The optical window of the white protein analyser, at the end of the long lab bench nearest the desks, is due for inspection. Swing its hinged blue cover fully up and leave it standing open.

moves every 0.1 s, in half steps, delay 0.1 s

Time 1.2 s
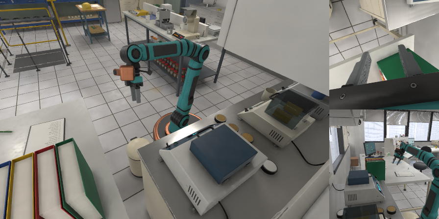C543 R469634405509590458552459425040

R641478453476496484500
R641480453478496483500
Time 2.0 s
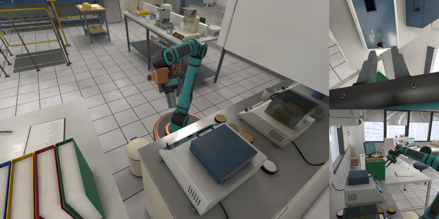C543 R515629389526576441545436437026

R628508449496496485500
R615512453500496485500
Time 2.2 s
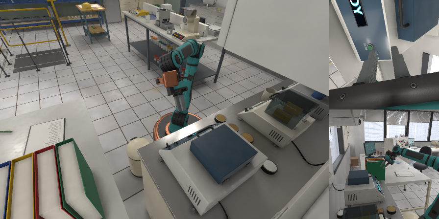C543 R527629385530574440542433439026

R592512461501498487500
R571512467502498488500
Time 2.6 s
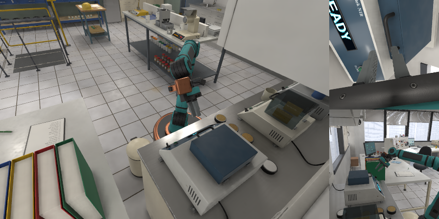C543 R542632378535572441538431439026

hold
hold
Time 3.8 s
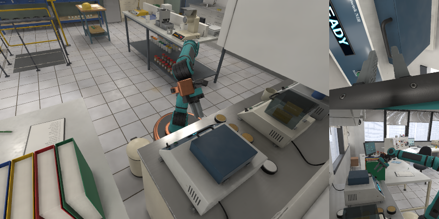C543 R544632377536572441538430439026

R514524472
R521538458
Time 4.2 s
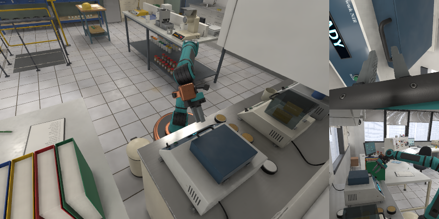C543 R546636372536572441538431439026

R521536467
R516526476
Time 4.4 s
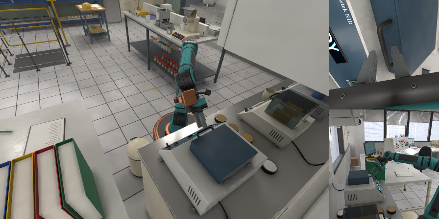C543 R548640368536572441538431439026

R513520484
R509512490
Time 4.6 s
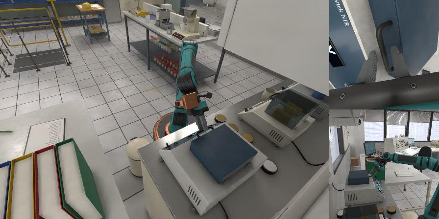C543 R549643366536572441538431439026

hold
hold
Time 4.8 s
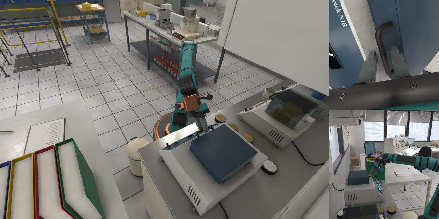C543 R550644365536572441538430439026

R502498504500500500474
hold
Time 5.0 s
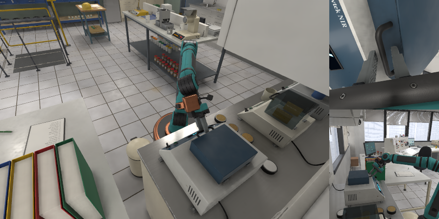C543 R550644365536572441538430439026

hold
hold
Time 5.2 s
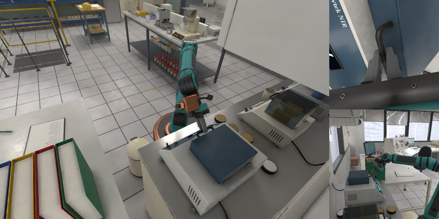C543 R550644365536572441538431439010

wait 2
R502486499
R503472497
R508452492
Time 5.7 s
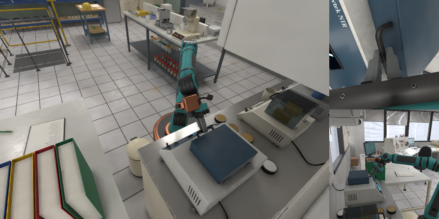C543 R550643365536572441538431439010

R512436486
R517420478500502500500
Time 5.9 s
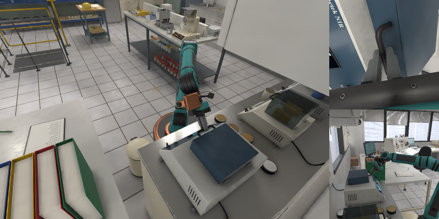C543 R550640364536573442539431439010

R522410469
R528408460
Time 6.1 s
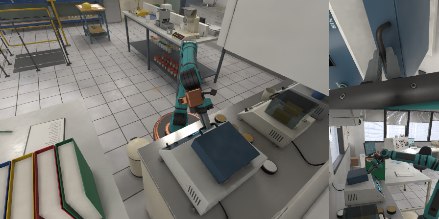C543 R551633363536573442539432438010

R531408452
R535414446
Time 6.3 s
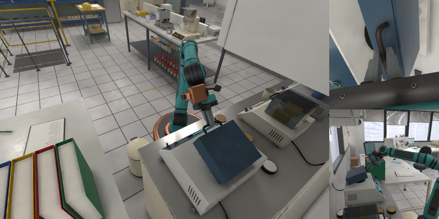C543 R553625359535573442539432438010

R539418440
R543426434500500500500
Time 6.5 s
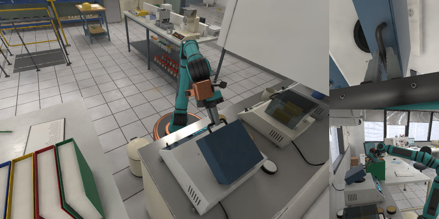C543 R556618355536573442539432438010

R545432428
R548440425
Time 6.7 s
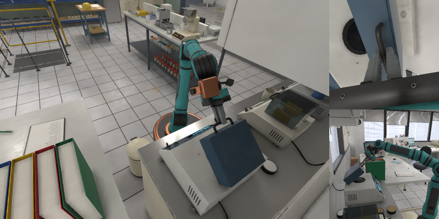C543 R560612349535574442539432437010

R551446421
R554454418
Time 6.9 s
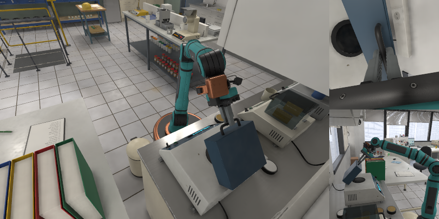C543 R563607343535574443539433437009

R555462415
R557472415
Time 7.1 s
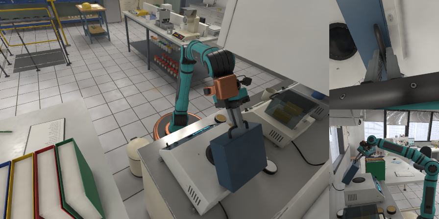C543 R568603336535574443538433437010

R555480415500498500500
R553488421
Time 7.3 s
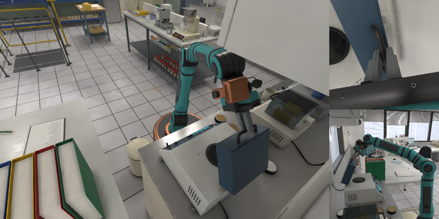C543 R572601329535574442538433437010

R547494427
R539498440
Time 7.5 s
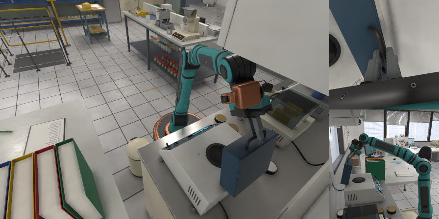C543 R577600322534575443539433436010

R533500451
R526502465
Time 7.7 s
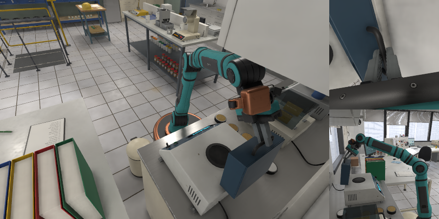C543 R580601316534575443538433436010

R518500477
R510500489
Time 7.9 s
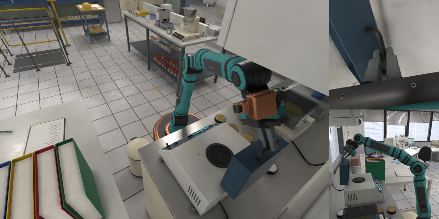C543 R582601313534575443538433436010

hold
hold
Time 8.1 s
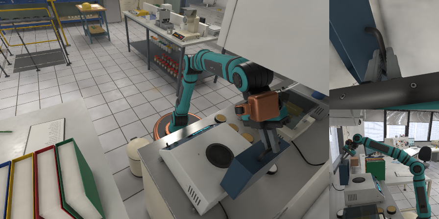C543 R582601312534575443538433436010

R504498498498498501516
hold
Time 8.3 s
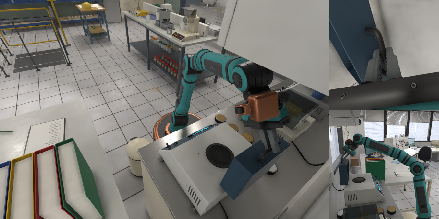C543 R582601312535575443538433436010

hold
hold
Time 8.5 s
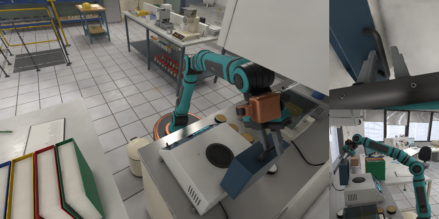C543 R583602311535575443539433436026

R497488512
R491480519
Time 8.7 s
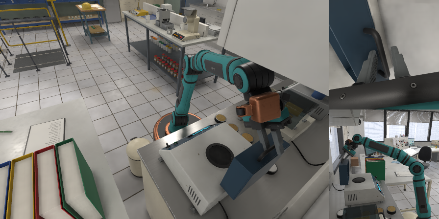C543 R583601312535574443539433437026

R483470536
R471464554
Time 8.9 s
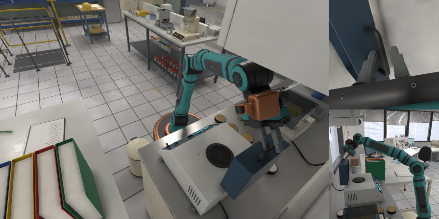C543 R582600313535574443539433437026

R459466572500500500540
R448472587500500500540
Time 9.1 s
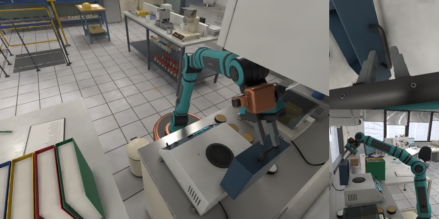C543 R579597317535574443539433437026

R442482599500500500540
R438488605500500500540
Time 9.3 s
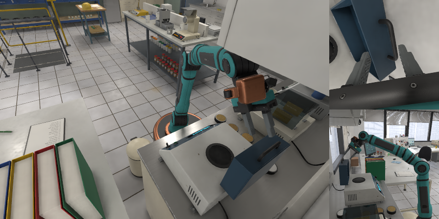C543 R575595324535574443539433437062

R439494607500500500540
R439498607500500500521
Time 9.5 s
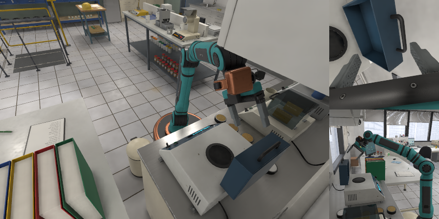C543 R569594333535574443539433437100

R446500597
R454500581
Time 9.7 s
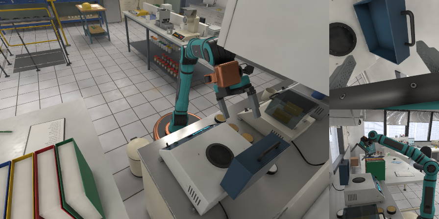C543 R564594342535574442539432437110

R469500555
R483500531
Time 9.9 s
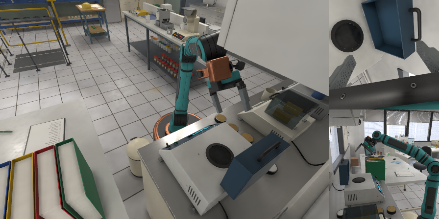C543 R560594348535574442539432437110

hold
hold
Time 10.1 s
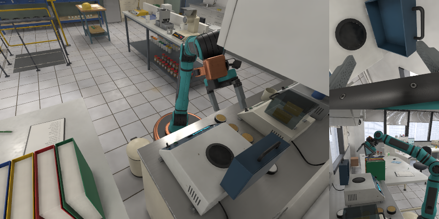C543 R559595351535574443539433437110

hold
hold
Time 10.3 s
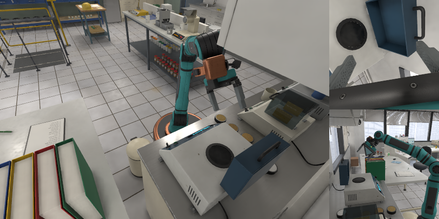C543 R559595351535574443539433437110

hold
R500496504
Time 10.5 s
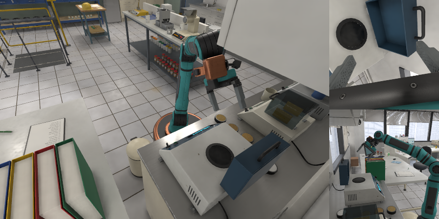C543 R559595351535574443539433437110

hold
hold
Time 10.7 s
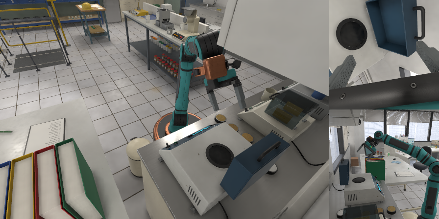C543 R559595351535574443539433437110

hold
hold
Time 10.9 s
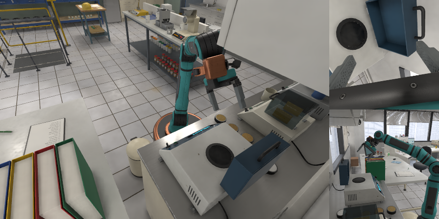C543 R559595351535574443539433437110

done
